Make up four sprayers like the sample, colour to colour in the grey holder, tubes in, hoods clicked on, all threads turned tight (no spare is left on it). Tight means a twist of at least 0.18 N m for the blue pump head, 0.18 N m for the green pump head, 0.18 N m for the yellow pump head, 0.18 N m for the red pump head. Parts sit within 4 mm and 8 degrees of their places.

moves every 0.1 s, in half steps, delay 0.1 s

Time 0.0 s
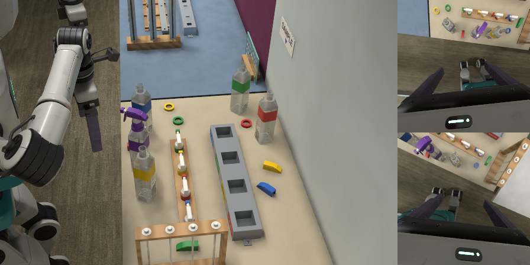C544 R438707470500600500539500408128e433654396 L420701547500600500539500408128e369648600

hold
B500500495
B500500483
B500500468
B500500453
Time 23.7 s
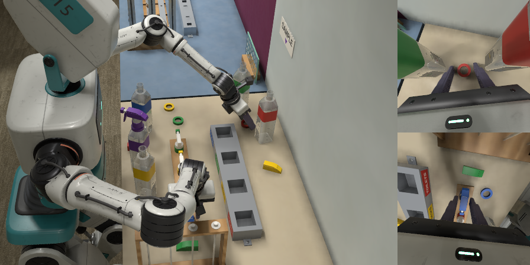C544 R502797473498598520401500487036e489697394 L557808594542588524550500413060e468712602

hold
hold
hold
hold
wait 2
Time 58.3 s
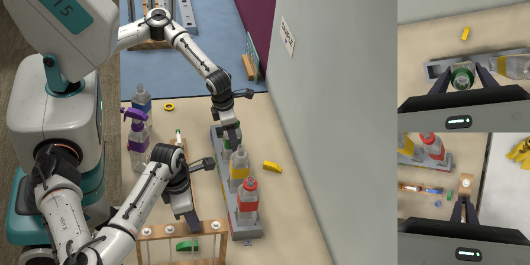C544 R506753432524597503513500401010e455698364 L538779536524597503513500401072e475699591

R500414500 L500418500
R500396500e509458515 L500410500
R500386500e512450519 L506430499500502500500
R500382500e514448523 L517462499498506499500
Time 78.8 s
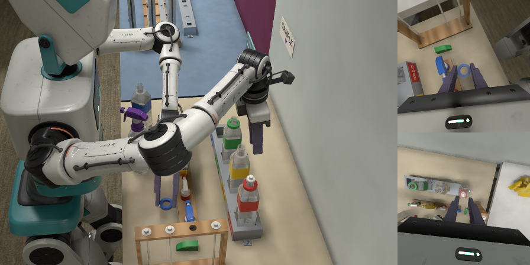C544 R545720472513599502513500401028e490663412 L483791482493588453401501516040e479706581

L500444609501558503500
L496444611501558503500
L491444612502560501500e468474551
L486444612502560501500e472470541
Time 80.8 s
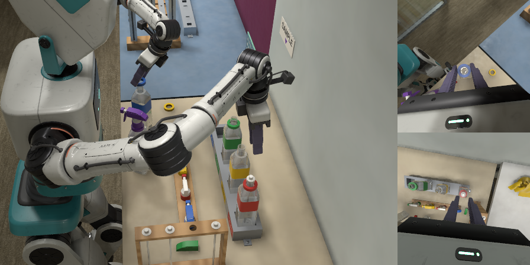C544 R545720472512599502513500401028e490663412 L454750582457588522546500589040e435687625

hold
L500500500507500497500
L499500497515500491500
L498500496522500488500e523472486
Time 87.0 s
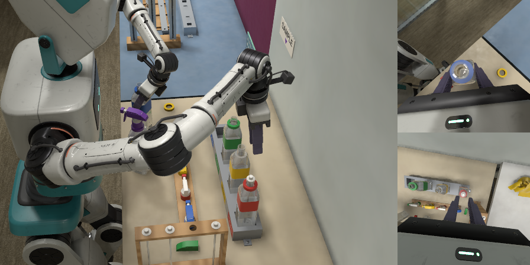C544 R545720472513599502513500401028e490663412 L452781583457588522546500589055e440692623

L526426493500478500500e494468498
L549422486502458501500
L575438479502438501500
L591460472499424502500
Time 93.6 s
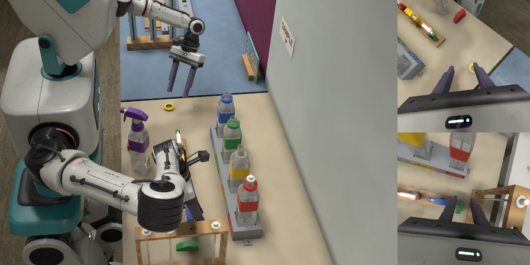C544 R509781456535593493521485403042e488683393 L485790612474588460416500555060e437698625

R466564486499498494500e503572495 L465548514500510500500
R469556485499498494500e496570491 L484528507502504501500e503510499
R475544487498498496500e496554495 L494510501e500504500
R485524493 Le497498501
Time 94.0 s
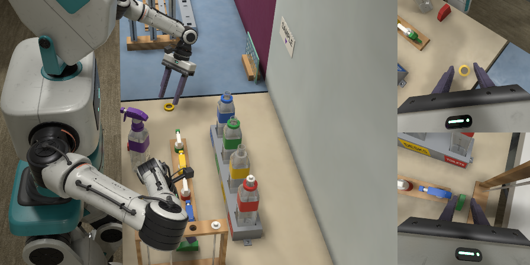C544 R502794453540592492521482404042e489697392 L478799614471588462420500561060e434701626

R494508498
R499502502500500500500
hold
hold
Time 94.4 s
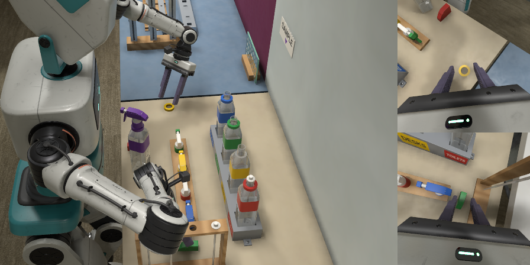C544 R501796452540591492522482404042e489701392 L478799614471588462420500560060e434701626

R503512499
R504526500499500497500e499528502
R503534499e493542496
R500536500500500500500e494538498
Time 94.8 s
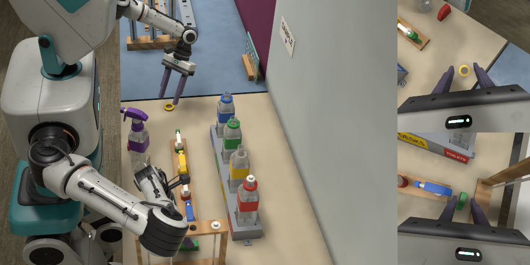C544 R502800452541591492521481404042e489704393 L478799614471588462420500560060e434701626

R500530500
R500522500
R500514500
hold
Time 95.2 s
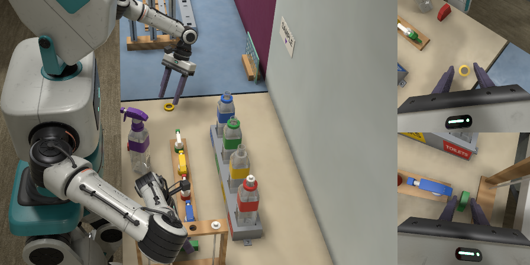C544 R502806452541591491521481404042e488710393 L478799614471588462420500560060e434701626

R500500500
R500498500500500500468
hold
R500500500
hold
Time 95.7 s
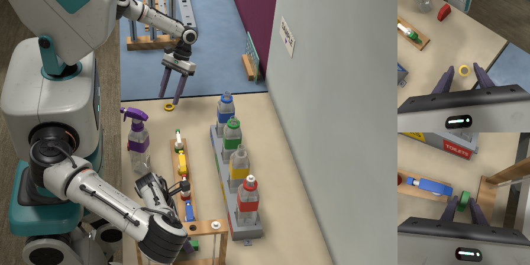C544 R502806452541591491521481404027e488710393 L478799614471588462420500560060e434701626

hold
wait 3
R500474500
R501446503
R499432509500496500500e501458491
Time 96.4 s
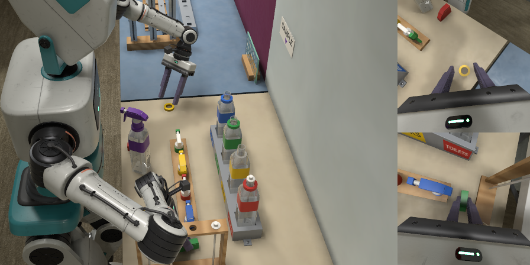C544 R502804452541591492522482404020e488709392 L478799614471588462420500560060e434701626

R500430519500492500500e505454496
R498438537502484501500e509464513
R498450556502478501500e518468523
R496470571502472501500
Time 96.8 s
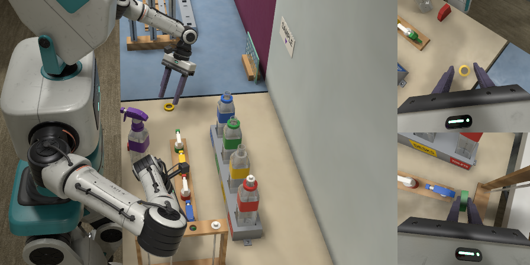C544 R501789457541591495528483406020e489700392 L478799614471588462420500560060e434701626

R494490581503468502500
R494500584505466503500
R494500584505466503500e522494547
R493500583505466503500
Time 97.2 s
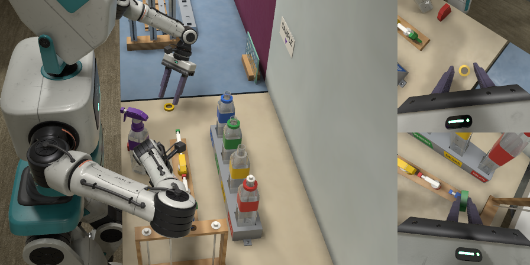C544 R500785474539592506550485415020e494698402 L478799614471588462420500560060e434701626

R493500583503466502500
R493500583503466502500
R491500582505466503500e513496546
R491500582505466503500e511494547
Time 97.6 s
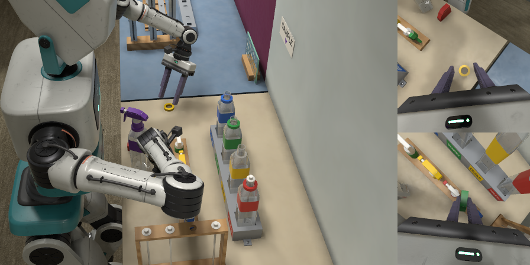C544 R499786492534592518570488430020e499698413 L478799614471588462420500560060e434701626

R491500582505466503500e508494548
R491500582502466504500e508496548
R491500582502466504500e506502551
R491500582502466504500e503502552
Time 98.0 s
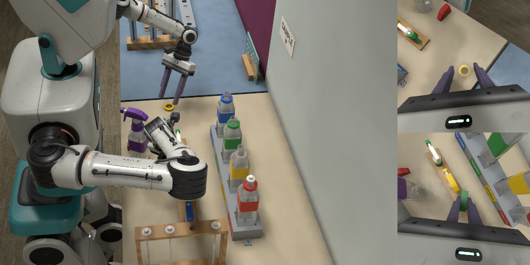C544 R497786511525593528587491451020e501696425 L478799614471588462420500560060e434701626

R490500579502466504500e504502550
R490500579502466504500e502504553
R489498581502466504500e498506556
R489498581502466504500e495508556
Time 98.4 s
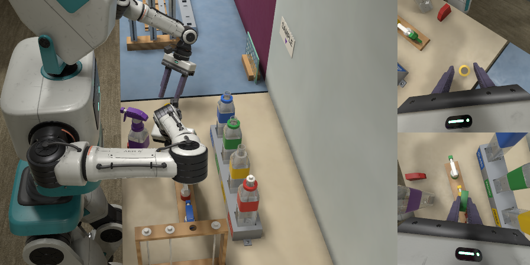C544 R494786529514593534597495475020e501697437 L478799614471588462420500560060e434701626

R490500579502468504500e493512557
R491500577502468504500
R490500572501468503500
R493504552501476503500
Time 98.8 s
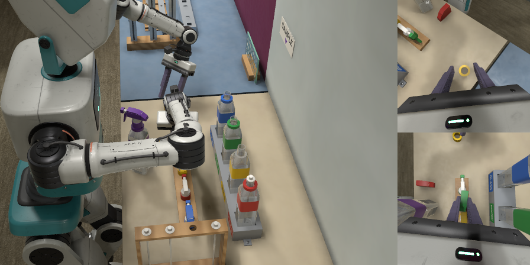C544 R492786547501593537600499500020e499700451 L478799614471588462420500560060e434702626

R497508531502486501500
R499506513
hold
hold
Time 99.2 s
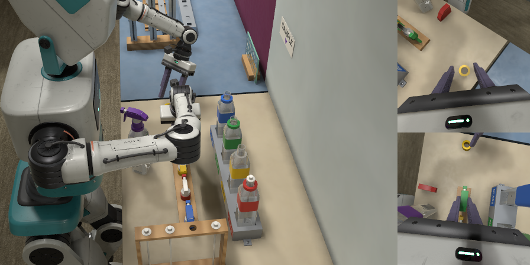C544 R491787555495593537599500513020e497704457 L478799614471588462420500560060e434701626

hold
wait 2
R501502498
R502504497498500499500
R503506495
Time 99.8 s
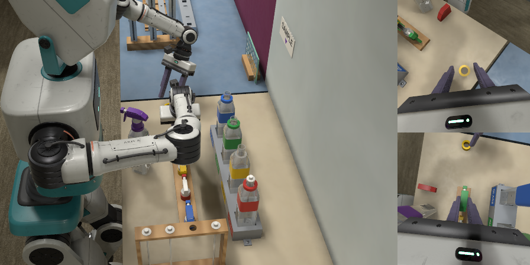C544 R491787554496593537599500513020e497704457 L478799614471588462420500560060e434701626

R503508495
R500510496499500502500
R499510497
R500510500
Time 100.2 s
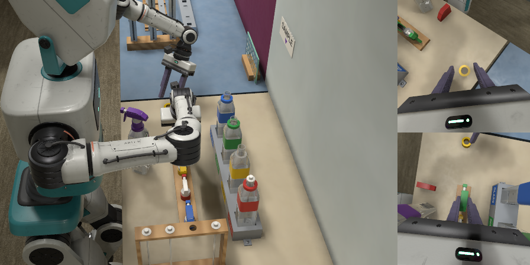C544 R491789553495593536599500513020e497705457 L478799614471588462420500560060e434701626

R499510502
R500512500
R500512500
R500512500
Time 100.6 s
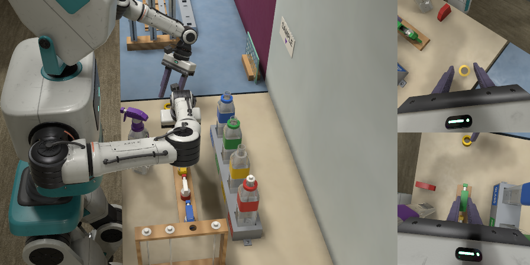C544 R491791553495593536599500513020e497706457 L478799614471588462420500560060e434701626

R499512502
R501510503
R501510503
R499510502
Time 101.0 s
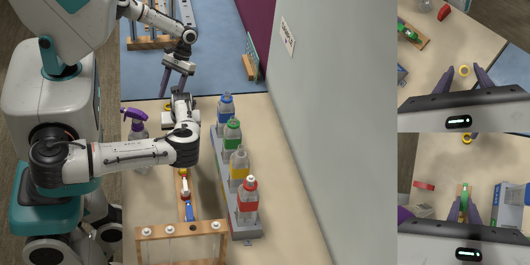C544 R491794554495593536599500513020e497708458 L478799614471588462420500560060e434701626

R499510502
R500510500e499496502
R500512500e498500503
R500516500
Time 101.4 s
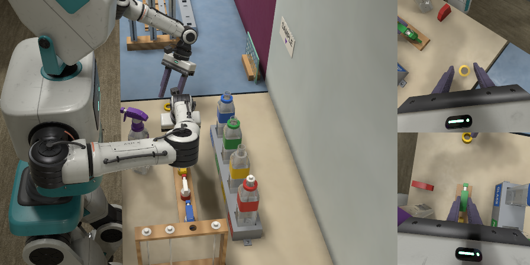C544 R491795554495593536599500513020e496708459 L478799614471588462420500560060e434701626

R500522500
R501526498 L502502501
R501528498
R501530498
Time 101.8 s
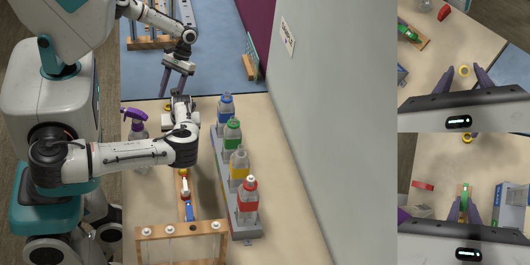C544 R491796554495593537599500513020e496709458 L477799614471588462420500560060e434701626

R501534498
hold
R501530498
R501524498
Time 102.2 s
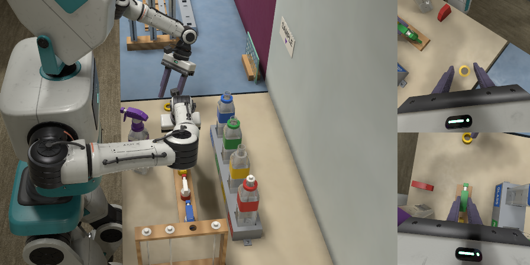C544 R491796554495593538599500513020e496709458 L477799614471588462420500560060e434701626

R501520498
R501514498
R501510498
R501504498
R501502498
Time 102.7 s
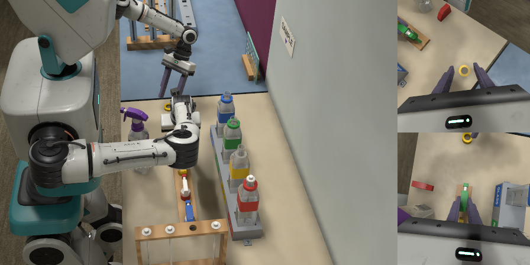C544 R491796554495593537599500513020e496709458 L478799614471588462420500560060e434701626

R501502498498500499500
hold
hold
R501502498498500499517 L500522500
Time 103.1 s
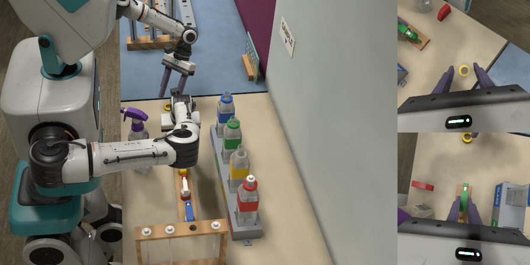C544 R491796554495593537599500513020e496709458 L478799614471588462420500560060e434701626

L499540497
L499542497
L500532500
L500518500
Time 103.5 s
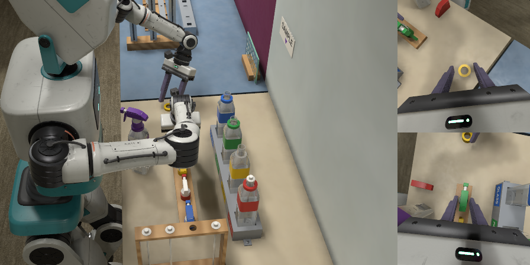C544 R491796554496593536599499513037e496709458 L478805614471588462420500560060e436704625

hold
hold
L500500500500500500472
hold
hold
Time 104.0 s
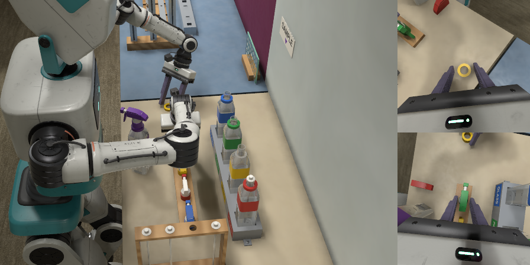C544 R491796554496593536599499513037e496709459 L478808614471588462420500560060e437705624

hold
hold
hold
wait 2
R500476500 L501478498
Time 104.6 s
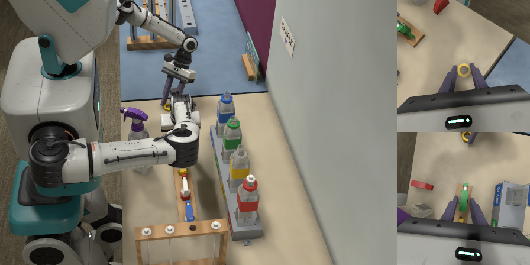C544 R491796554496593536599499513037e496709459 L478808614471588462420500560041e437705624

R499454497 L502454489
R499456483502496501500e511468479 L509442463500498500500e480466509
R498468461502492501500e514472459 L516440434500494500500e485468509
R499468431502488501500 L522444410500492500500e492476505
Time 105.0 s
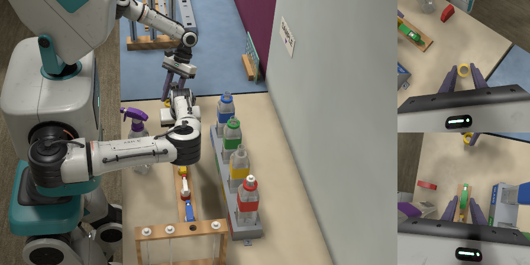C544 R491788551495593537599499515037e498704456 L479798608472588462419500559041e434701626

R498460406502484501500 L525448397497492501500e504482500
R497456392502480501500e510484443 L527452394497490501500e515482495
R496456386503478502495e503480379 L530452393499490502500e523482491
R496456382505478503500e491482369 L531452394497490501500e529482488
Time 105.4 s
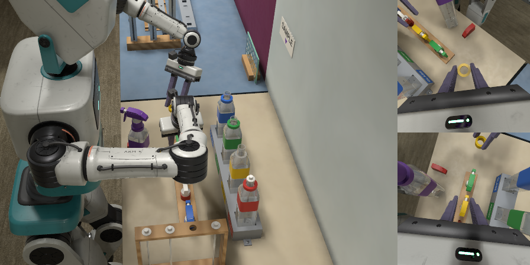C544 R491779531490593536596499528037e501698437 L485786586474588460416500553041e434696626

R496456379503476502500e479484376 L536452395498490499500e537480483
R495454384501476503500e470484386 L538452399500490500500
R495456384501478503500e459488384 L540450400500490500500
R496456382502478504500e449492390 L546450401498490499500
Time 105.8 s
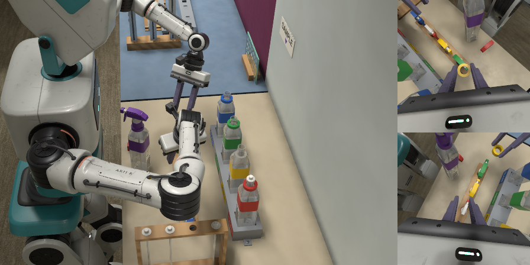C544 R490769505483591537590499543032e497694409 L493776563477588459412499547041e443692622

R496456382502478504500e443490403 L550452402498490499500
R495456384501476503500 L554452407497490501500
R495454384501476503500 L560450408498490499500
R495456381501478506500 L563454412500490500500
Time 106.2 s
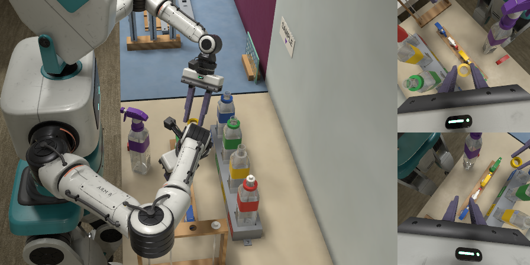C544 R489758479476590536582499558032e484692385 L504764541480588456408500540041e456686613

R498456380502478504500 L566452414498490499500e559482433
R498456383501478503500e432494447 L571452417498490499500e556480426
R498456383500478504500e438494459 L576452420499490497500e552482422
R496460386500478504500e446500466 L578452421499490497500e549486415
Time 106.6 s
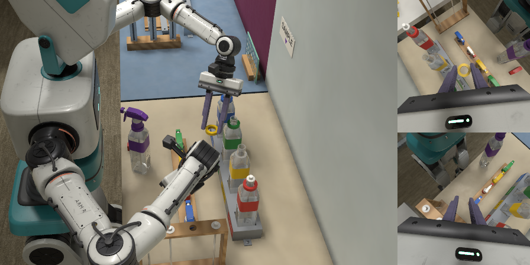C544 R489749453469589533572499570032e468692370 L520754522483588455406499534041e469682598

R498470395501478503500e453504473 L577456423498490499500e544490407
R498492421501484503500e468504482 L568466429500492500500e537500408
R499510452500490504500 L559480440501492498500e529508417
R499512478 L541504462
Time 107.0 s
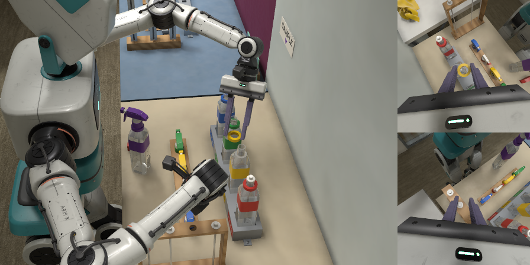C544 R488744433463588530562499579032e457692364 L536745506486588454404499528041e480681577

R500504493 L521522482
L508518495
hold
hold
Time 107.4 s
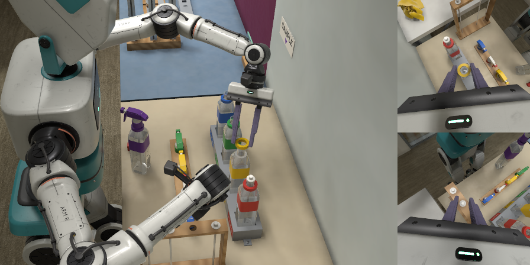C544 R488745431462588529561500579032e456693363 L540748502487588454403500526041e482684569

hold
L500500500499500497500
L499500502498498489500
L496500502497498479500
L496498502494500475500
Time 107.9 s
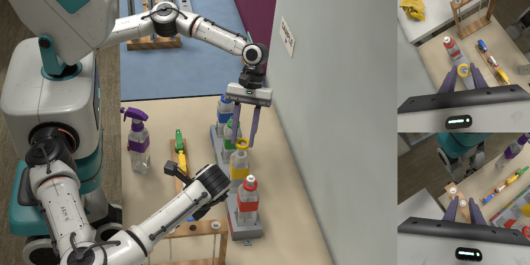C544 R488745431462588529561500579032e456693364 L540748502491588453403504525041e481683572

L496498502494500475500
L496500500493500477500e477486547
L496502500492502479500
L494504501493502481500
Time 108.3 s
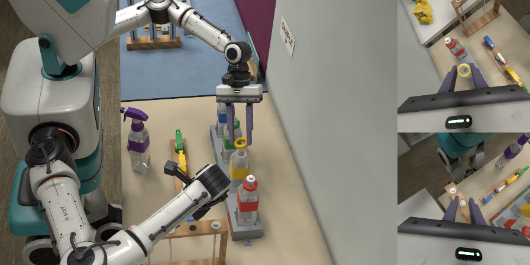C544 R488745431462588529561500579032e456693364 L539748502508586450406523524041e476679584

L497504501495500490500
L500504500499500497500
L504506498
L507504497
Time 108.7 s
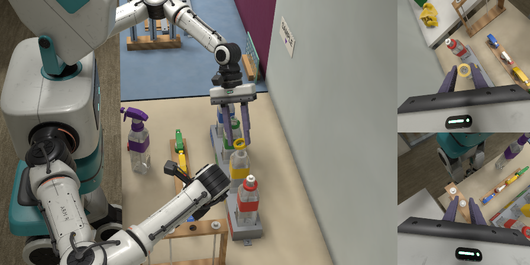C544 R488745431462588529561500579032e456693364 L538748502516583447409533524041e474679589

L506502499
L503504499
L503506499
L503508499501500503500
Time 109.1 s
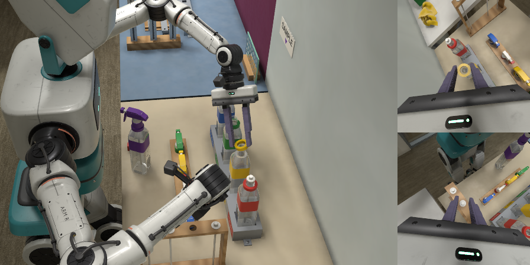C544 R488745431462588529561500579032e456693364 L539749502515583447409532524041e475680588

L502508501504500517500
L502508501508500529500
L501508498510500530500e527508439
L499508497509500527500e522506438
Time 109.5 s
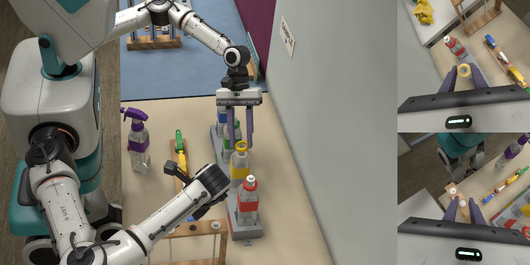C544 R488745431462588529561500579032e456693364 L540751502505586449405520525041e478683582

L500506500507500523500
L500508500504498519500
L500508500
L500510500502500501500
